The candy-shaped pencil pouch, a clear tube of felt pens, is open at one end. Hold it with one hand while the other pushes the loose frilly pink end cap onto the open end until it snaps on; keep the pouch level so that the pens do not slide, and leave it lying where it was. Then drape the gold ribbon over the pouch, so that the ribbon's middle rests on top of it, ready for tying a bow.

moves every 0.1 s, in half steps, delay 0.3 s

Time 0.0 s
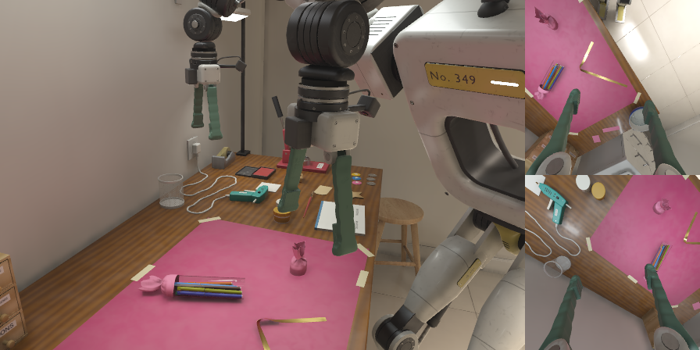C520 R465560499500600500545500411124e510460554 L519564378500600500545500411124e579474340

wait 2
R501498503
hold
R501496506498498499500
R501494510498496499500
R501492513498496499500
R503490514498496499500
R504488517497494498500
R504486519497494498500
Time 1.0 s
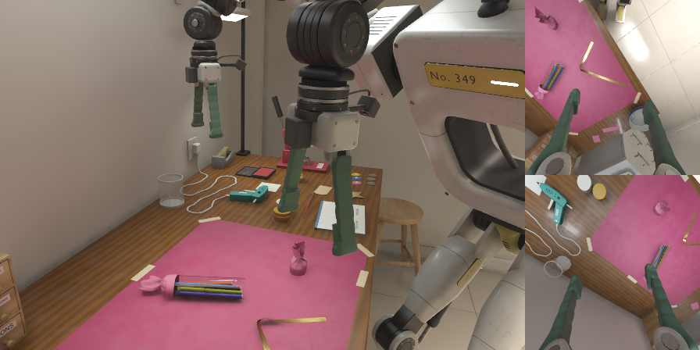C520 R465558501500600499547499412124e511460556 L519564378500600500545500411124e579474339

R505486522496494500500
R506486520496492500500
R507484523495492497500e518494523
R508482524493490496500e522494526
R510484525492490497500
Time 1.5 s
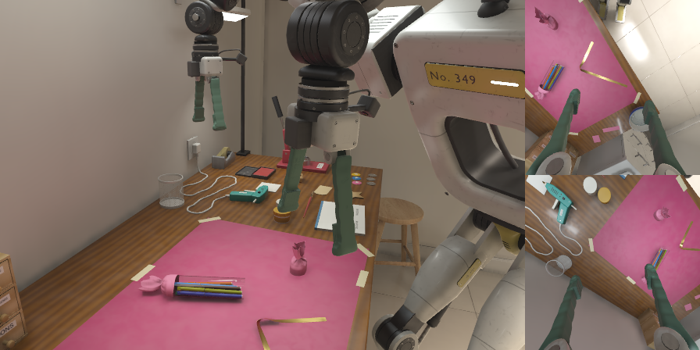C520 R466555506501600496552496414124e514460562 L519564378500600500545500411124e579474339

R514484526492488497500
R514482526491488499500
R514484526489486498500
R517484525488484497500e524506537
R518484523488484497500e525504535
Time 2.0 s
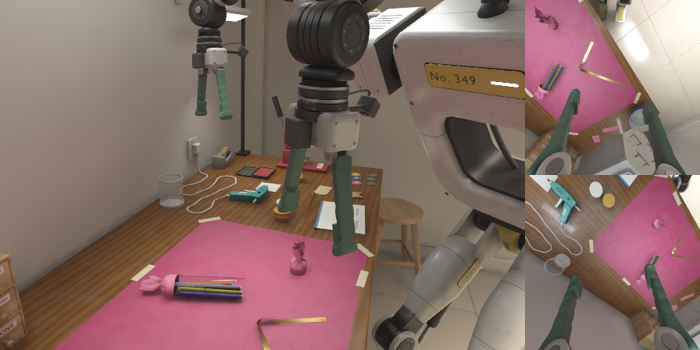C520 R469550512505599489560488421124e520460571 L519564378500600500545500411124e579474340

R522484521487484499500e526510538
R523486519485482498500e525518539
R524486518482480498500e525522539
R525488516481478500500e526522538
R527488513478476500500
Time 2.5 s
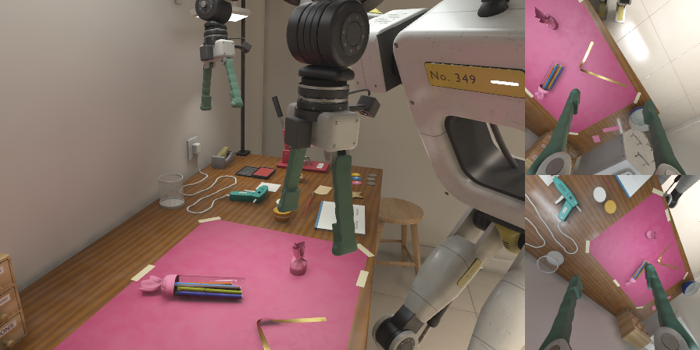C520 R474546518508597478570478432124e527463582 L519564378500600500545500411124e579474339

R530488509478476500500
R530488505477474502500
R531488500475474503500e520532532
R533490497473472504500
R532490494472470506500
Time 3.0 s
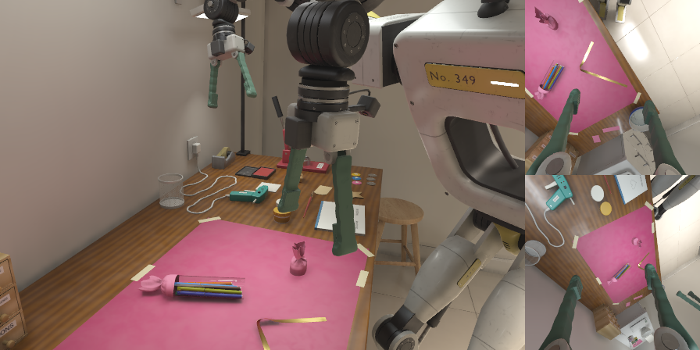C520 R481543522514591462583468454124e534472593 L519564378500600500545500411124e579474339

R533490490471470505500
R530498486468468506500e507554526
R525518480467470507500e502564523
R519540474469474508500e495576516
R514554466470478507500e489584510
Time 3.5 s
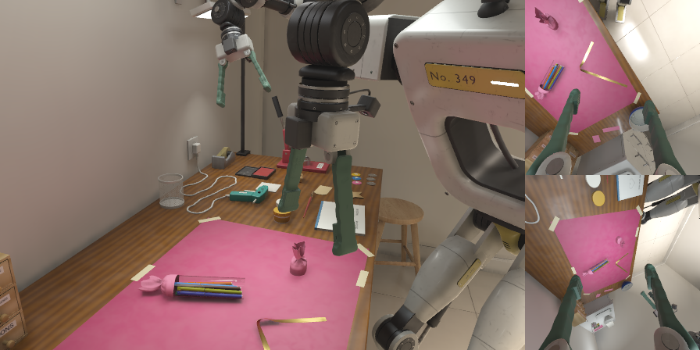C520 R490540520523580444593465487124e537485601 L519564378500600500545500411124e579474339

R513560461472480506500e485588505
R515560455472480506500e482586498
R513558449472480506500e478588490
R503556450477486507500e478584486
R492554452481492507500e476578482
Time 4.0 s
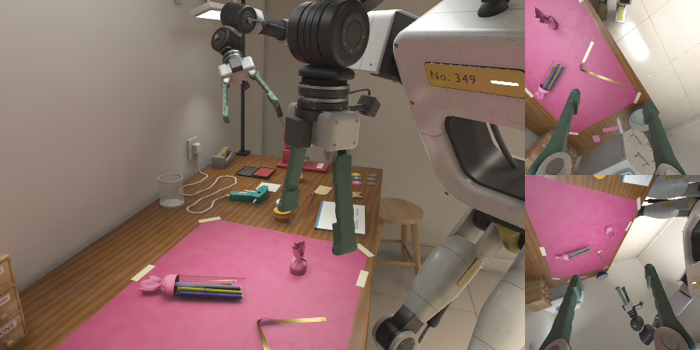C520 R495552512532563430594472518124e535507604 L519564378500600500545500411124e579473339

R487550454487494506500e477564476
R489550450490494505500e471556472
R492548445490492505500e467552467
R496546438491490506500e465548461
R499544435493488507500e461542456
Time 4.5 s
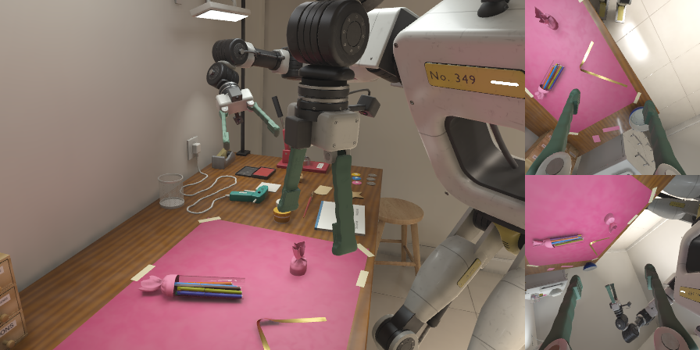C520 R494567499537552423593482533124e528527598 L519564378500600500545500411124e579474340

R501542432495486508500e460536451
R505540429496486510500e459534448
R507536429498484511500e459526445
R509536430498482511500e457518442
R509532430500482512500e456512439
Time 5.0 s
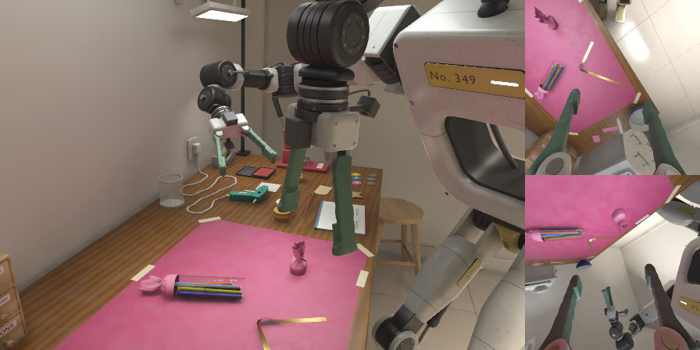C520 R494579482544548424589490545124e517538585 L519564378500600500545500411124e579473340

R512530429500480514500e457506437
R514530433502480515500e458502435
R512528436504480517500e461496435
R511526441503478518500e461488435
R509524444504478519500e464482434
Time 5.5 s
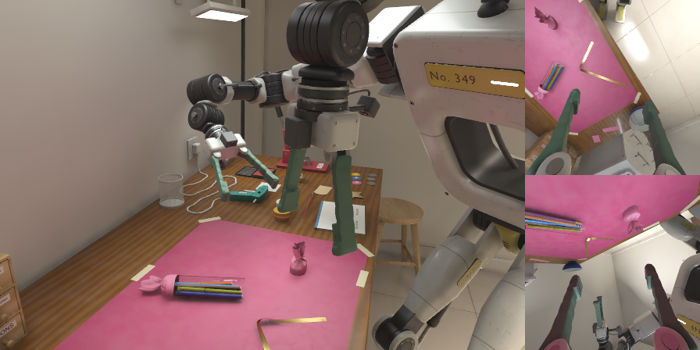C520 R497588463551553432580500561124e505541568 L519564378500600500545500411124e579474340

R509522449506478520500e466478434
R506522454508480521500e468474435
R504522460508480521500e471470437
R498518466508478521500e474466436
R495516471509480523500e476464437
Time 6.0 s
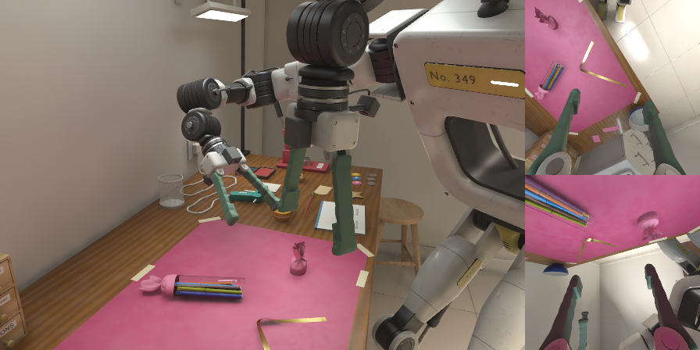C520 R500594448554564446565510576124e496537550 L519564378500600500545500411124e579474340

R493516474509480523500e482462443
R488514478508480524500e483458444
R483512482510480525500e486458444
R481510485511482524500e489458446
R477508488511484524500e492456450
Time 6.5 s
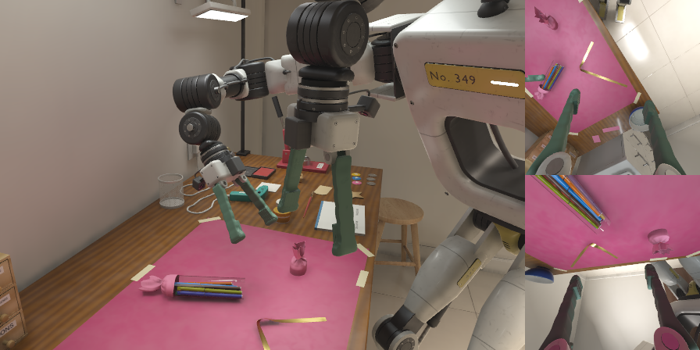C520 R499599439549578461546515588124e490527533 L519564378500600500545500411124e579474340

R474504493511484524500e493456451
R470502495509484523500e496456455
R469500497509486523500e499458461
R468498498510486521500e501462461
R467494500510488521500e502462463
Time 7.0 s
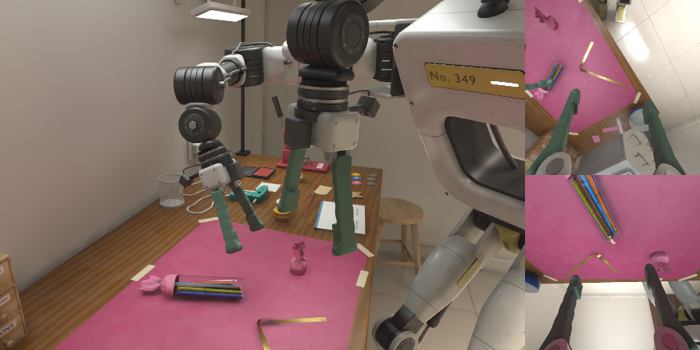C520 R493601436536590476528514595124e488515520 L519564378500600500545500411124e579474340

R467492500510488521500e506460468
R467492503509488520500e503464469
R467490503508490517500e506464473
R467490503508492517500e506468475
R470488502508492514500e504472474
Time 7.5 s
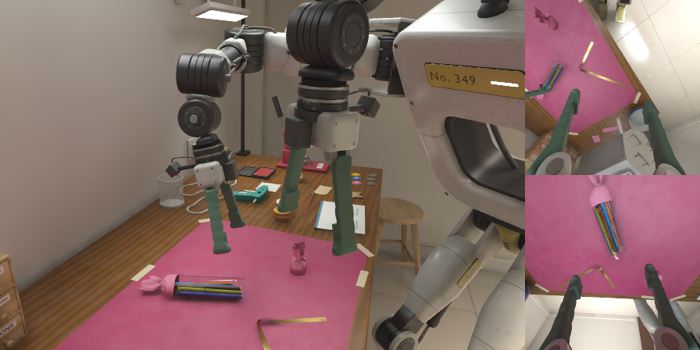C520 R484600436520597488513509599124e489505511 L519564378500600500545500411124e579473340

R473490502508494514500e507478478
R475488503506494513500e504476483
R479490503505494510500e507480485
R483492504505496508500e503484488
R483490501505496508500
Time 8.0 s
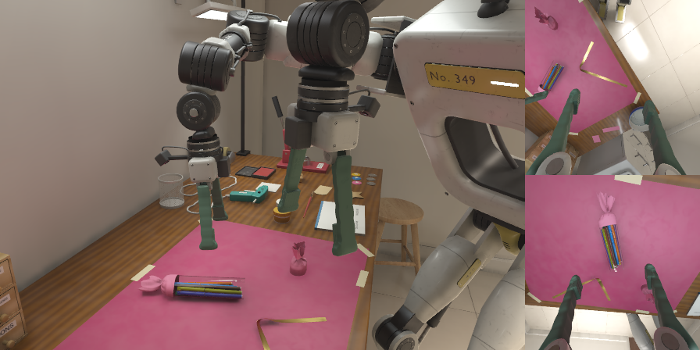C520 R476597436507600496505504600124e490498505 L519564378500600500545500411124e579474340

R488498504503498507500
R488492500501498506500
hold
R500498500
hold
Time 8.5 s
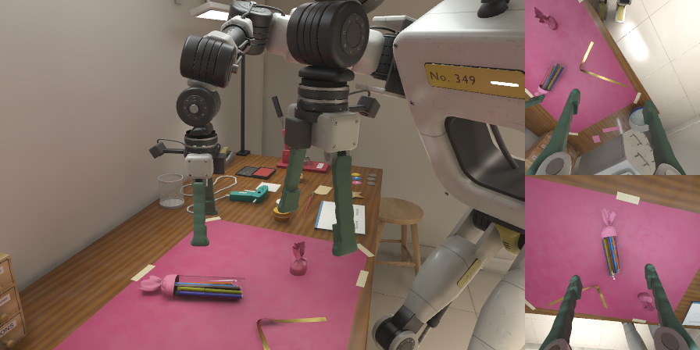C520 R471595437501600499502501600124e491495503 L519564378500600500545500411124e579474340

hold
hold
R500512500500500500460e499496497 L499504509502506501460
R502526501500500500460e500500496 L500512519504514505460e505496496
R504548500500498500460e500512493 L500522533506528509460e510492492
R506568502500498500460e497530493 L500530548511540512460e509502486
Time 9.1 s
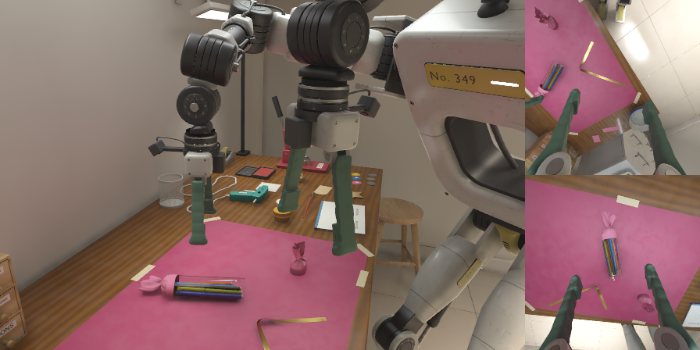C520 R471595437500600500501500600124e491494502 L519564378500600500545500411124e579474339

R506576502500500500463e495542492 L501540562515550514460e502528478
R506576502500500500500 L503546570515556517500e498546473
R504558500 L502548575516560520500
R504534500e497528501 L502546575516560520500
R503514499e498520506 L502546575517560518500
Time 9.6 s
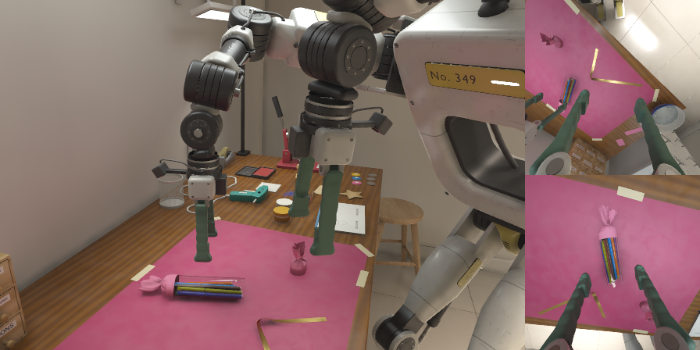C520 R472611437500600500501500600080e491502500 L519572390492599510512511401080e579478336

Re500508504 L502546575517560518500
L502548575517560518500
L504548576517560518500
L505548574517560518500
L505546574517560518500e477542518
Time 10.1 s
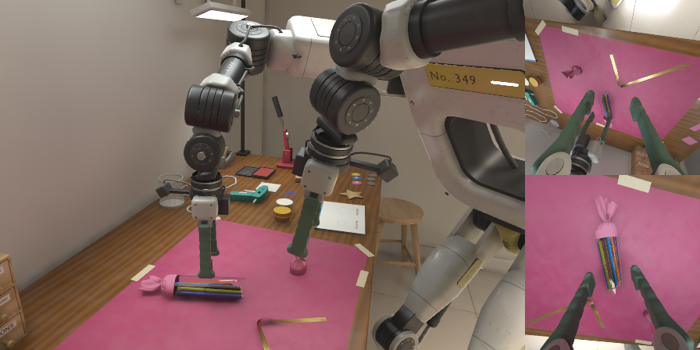C520 R473617438500600500500500600072e490507500 L520585410487594531455522413072e576490334

L505546574517560518500
L505546574516560520500
R500502500 L505548574516560520500
L505546574516560520500
L506546573517560518500e466534561
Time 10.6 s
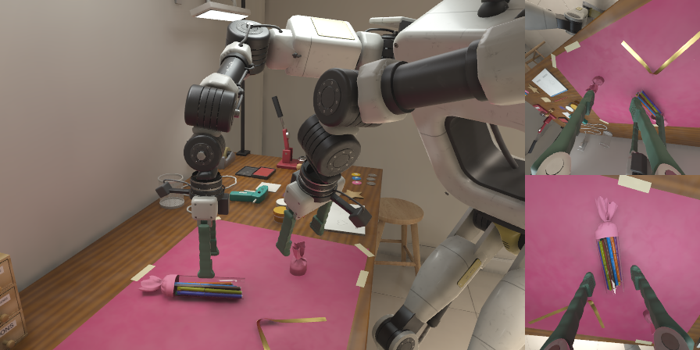C520 R473617437500600500500500600072e491506500 L521597430495587550413521455072e570503340

L507546571517558518500
L504540564514552519500
L503534554512544515500
L502524537508532510500
L502516523505520508500
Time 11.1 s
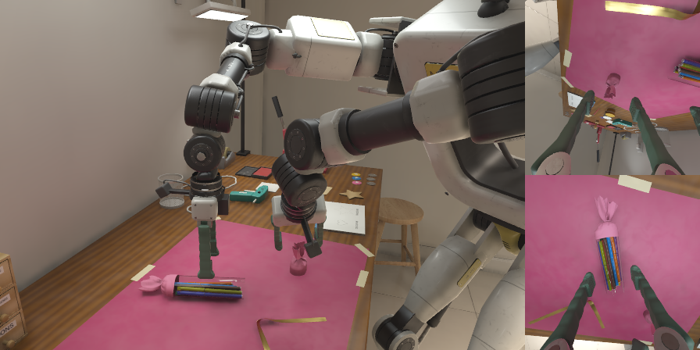C520 R473618437500600500500500600072e491507500 L523610450513579561401508510072e561512357

L502508511
hold
L500500500500500500500
hold
hold
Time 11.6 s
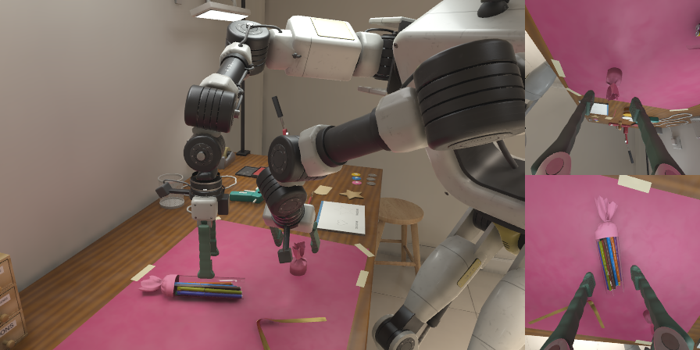C520 R473617437500600500500500600072e491507500 L523615458520577561405500532072e558515365

R500508500 L501508503
R501518498 L502520508
R502534497500502500500 L505538515
R500544496 L507550519
R501548498500502500500 L510554518
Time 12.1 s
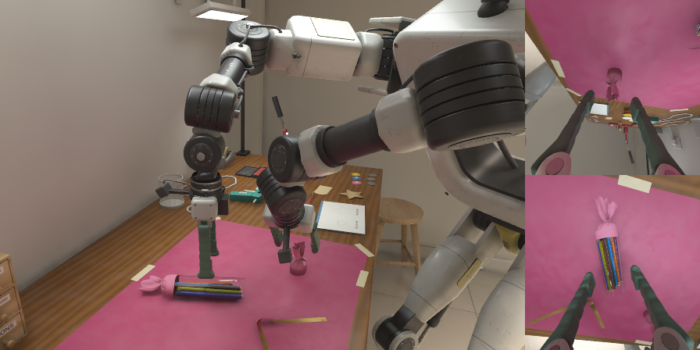C520 R473619437500600500500500600072e491508499 L523616458521577561405500532072e558517366

R499542497 L506548516
R501534498499502502500 L504538512
R500526500 L503530507
R500522500 L501524503
R500518500 L501522503
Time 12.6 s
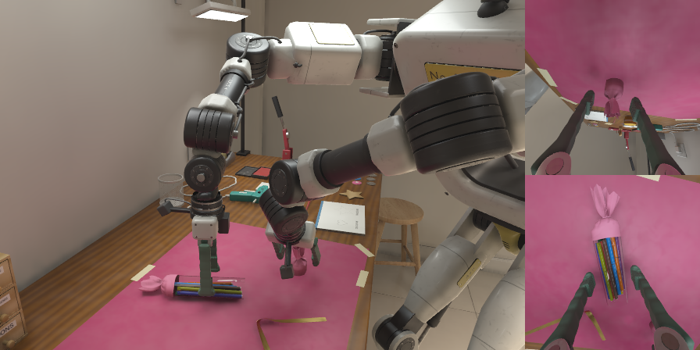C520 R473630436500600500502500600072e491515497 L525628463521576561405500532072e557526371

R501512498 L501516503
R500508500 L502510501
R500504500
hold
hold
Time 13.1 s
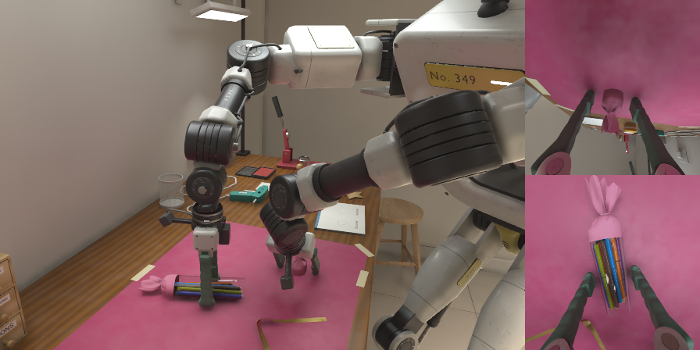C520 R473634436500600500502500600072e492518496 L525634463520577561405500532072e558530373

R499502502 L502502501
R500502504 L502498501
hold
hold
hold
R500500500500500500460 L500500500500500500460
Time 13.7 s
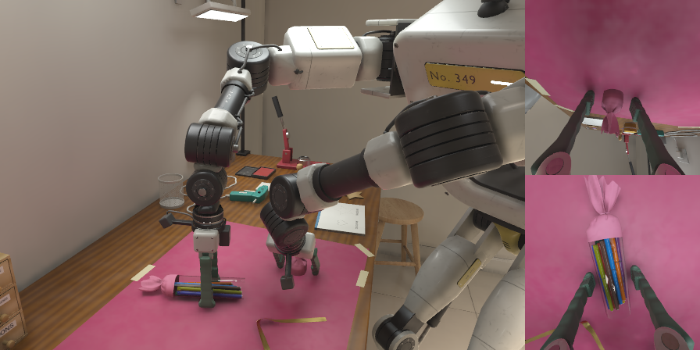C520 R473635437500600500502500600072e491519497 L526633464520577561405500532072e558529373

R500500500501500498460 L500500500500500500460
R500500500501500498460 L500500500500500500460
R500500500500500500500 L500500500500500500463
hold
hold
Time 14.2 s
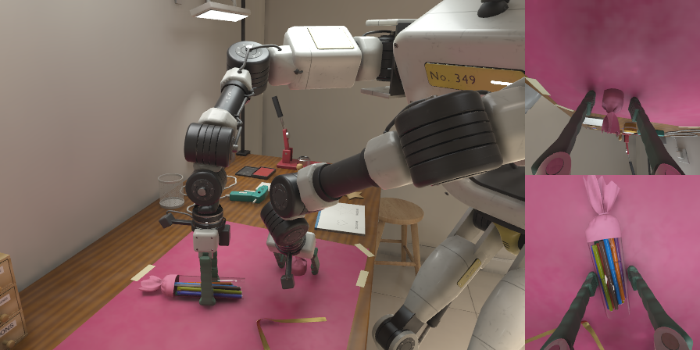C520 R473635437500600500502500600048e492519496 L526633464520577561405500532056e558529373

hold
hold
hold
L500500500500500500495
hold
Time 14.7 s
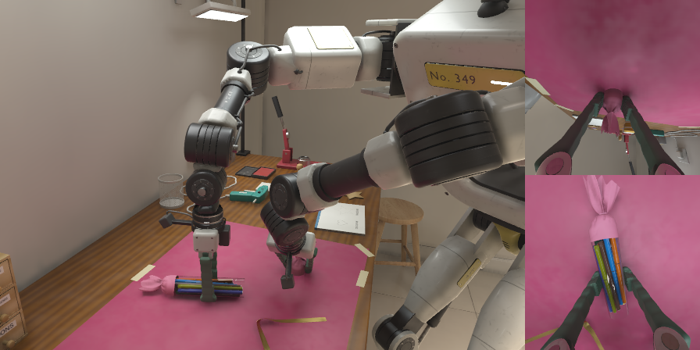C520 R473635437500600500502500600036e491519496 L525633464520577561405500532035e558529373

hold
R501500498500500500497
hold
R500500500
L500498500
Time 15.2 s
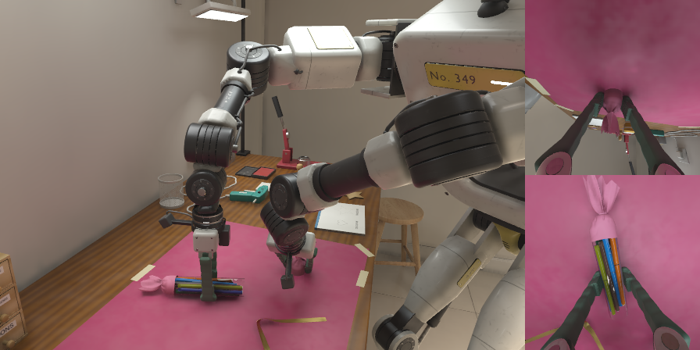C520 R473635437500600500502500600033e492519496 L525633464520577561405500532035e558529373

R500498500 L498494499
R500494500 L499484497501498503500
R500486500 L499472494501498506500
R500476500 L497458493502498511500
R503464499 L496452491502498515500
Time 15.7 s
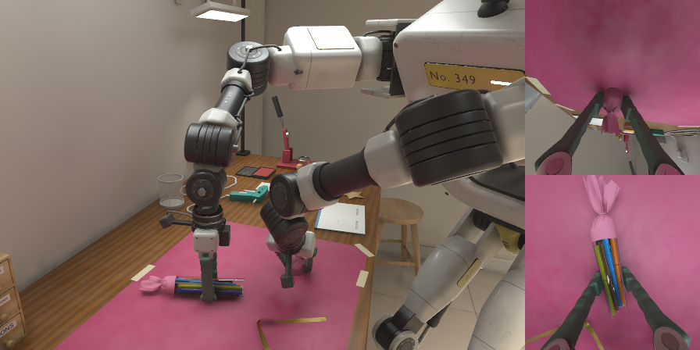C520 R473635437500600500502500600033e491518496 L525632463520577561405499531035e558528371

R507452497 L498454485503496521500
R512442496e497460508 L497460479506496528500
R521438492e500452504 L494468475507494533500
R525434490501498498500e499456502 L494474472506494535500e529486433
R528434489501496498500e503460502 L497476472508494536500e530492434
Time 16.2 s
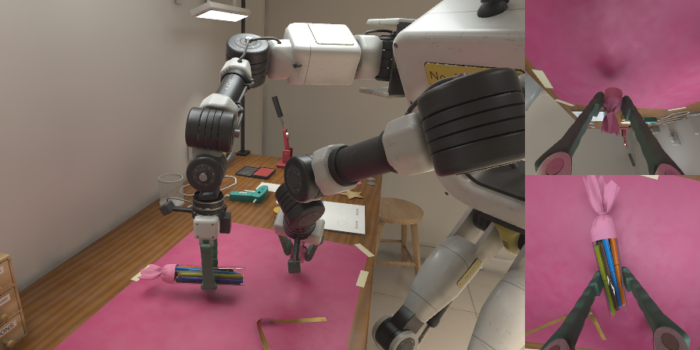C520 R475624437500600500502500600033e491512498 L524621460504577563406482528035e561521358

R528438489e503460502 L497476472507492538500
R527444491 L495476471507492538500
R521456492501498498500 L496476469507494538500
R512470496 L496476469507494538500
R507484497 L497476472507492538500
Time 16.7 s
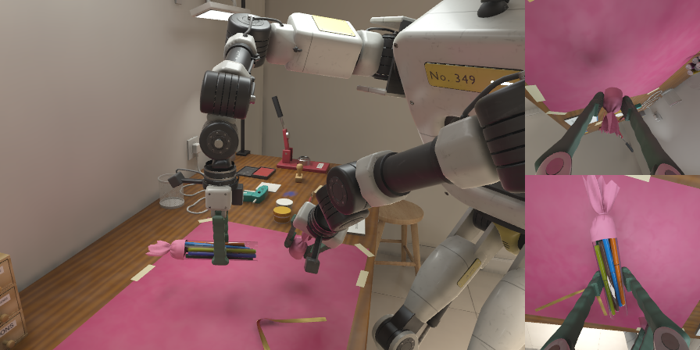C520 R482608434500600500501500600033e491501499 L523614452475570567416450520035e569519341

L497476472507492538500
L497476472507492538500e547544456
L498476470507492538500
L498474470507494538500
L498474470509494539500e567578465
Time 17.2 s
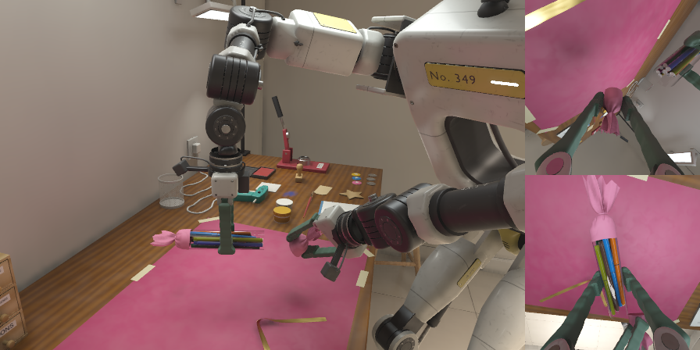C520 R484603433501600500500500600033e491498499 L522607444449553568437423512035e581528327

L494476472507492538500e571586474
L491478473508492536500
L482480479506494532500
L472488485504496527500
L462492493503496521500
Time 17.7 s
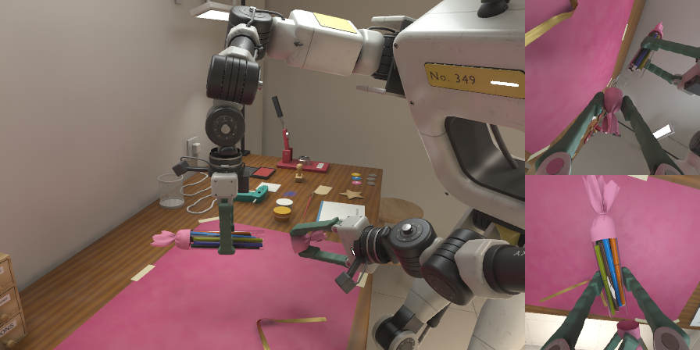C520 R484603433501600500500500600033e491498499 L521600436431529566465406504035e596546319

L459496498504496517500
L464498501502498511500
L476500501501498506500
L486498500
hold
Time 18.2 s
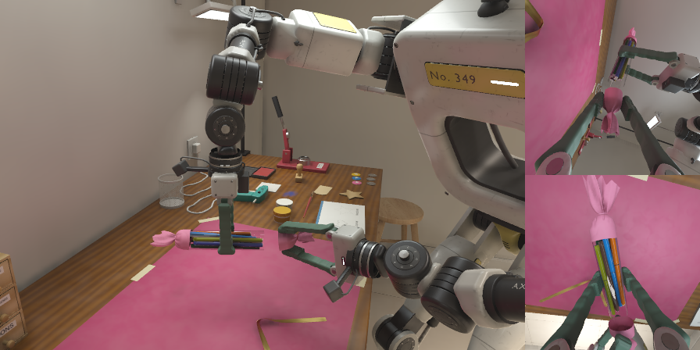C520 R484604433501600500500500600033e491498499 L512598434425513565483402500035e598553322

L500500500499500502500
Le494496501
L500500500
hold
hold
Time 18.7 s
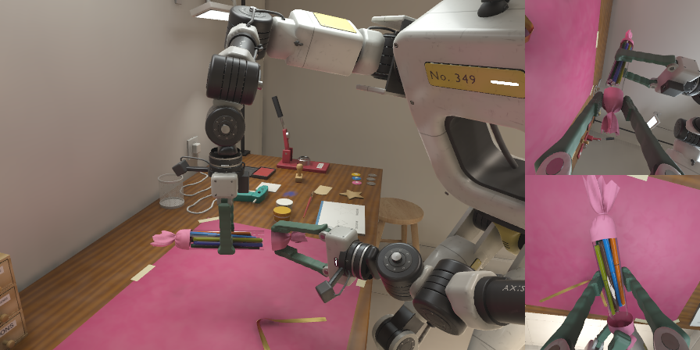C520 R484604433501600500500500600033e491498499 L510598434424512564484401500038e597554323

L496500500
L490500501
L486500500
L485502502502500501500
L487502501501500503500
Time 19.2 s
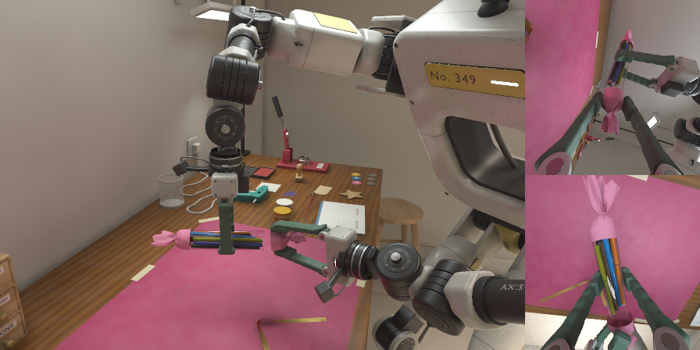C520 R484604433501600500500500600033e491498499 L509598434424512564484401500039e596553324

L493504500500500504500
L496506500500500504500
L497508501501500506500
L498508499500500507500
L498508499500500512500
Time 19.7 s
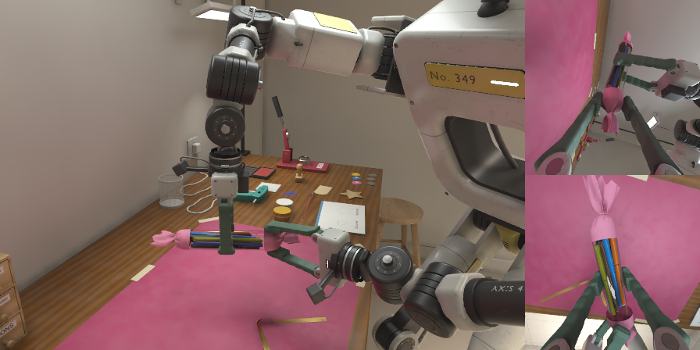C520 R484604433501600500500500600033e491498499 L506599434424510564487401500039e595555325

L497504501499498516500
L497504501501498517500
L497502501500500514500
L496502500499500513500
L494500498
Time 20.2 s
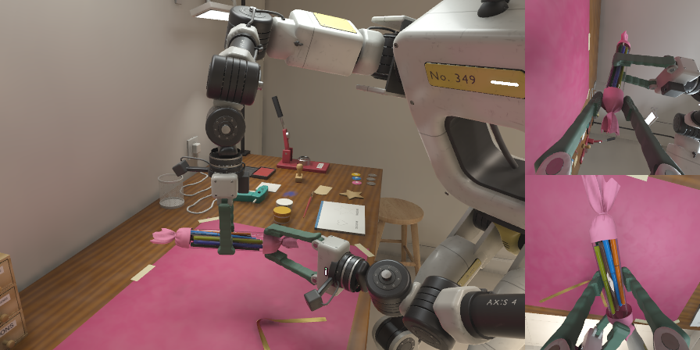C520 R484604433501600500500500600033e491498499 L506600434423501564499400500039e596561329

L496500500
L496498500501500498500
hold
L500500500
hold
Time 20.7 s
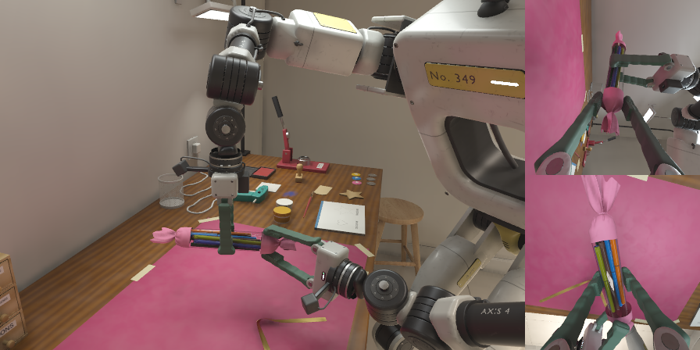C520 R484604433501600500500500600033e491498499 L504600434423497564504400500039e596563330

R500500500500500500490
R500500500500500500490
R500498500500500500490
R500498500500500500490
hold
hold
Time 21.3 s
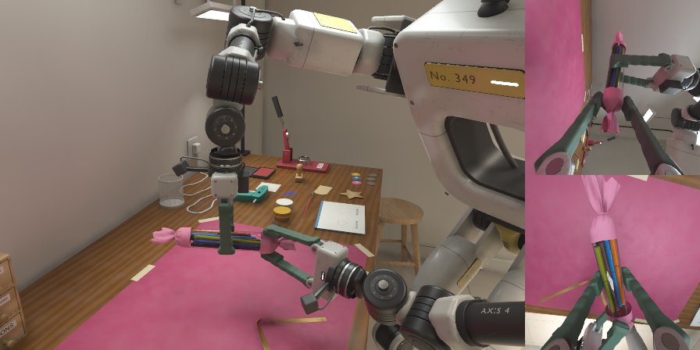C520 R484604433501600500500500600030e491498499 L504600434423497564504400500039e596563330

hold
L497500501
L496500500499500497500
L493498500500500496500
L493498500500500496500
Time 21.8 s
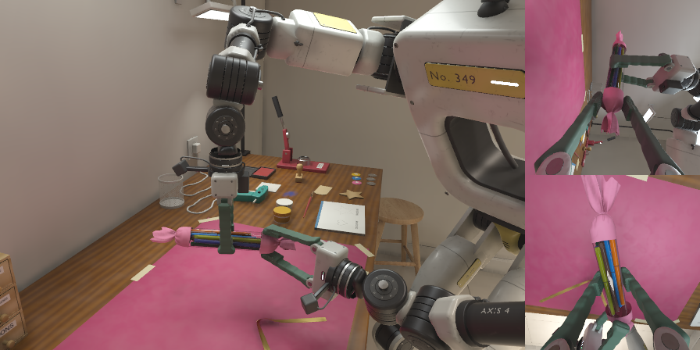C520 R484604433501600500500500600030e491498499 L504600434423497564504400500039e596563330

L490498501500500496500
L487500501e486490503
L486500500
L484500499
L484498499
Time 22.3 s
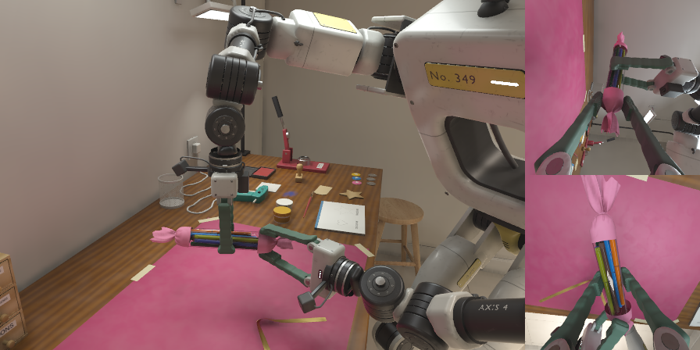C520 R483603433501600500500500600030e491498499 L503600434423499564501400499039e595561330

L484498499
hold
hold
hold
L491500499
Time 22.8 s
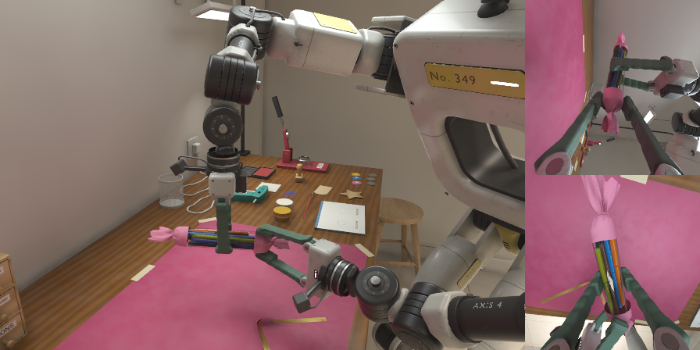C520 R482603434500600500500500600030e491498499 L501600434424499565501400499039e594561331

L496498500
L500498500
L504498500
L506500502
L506500502
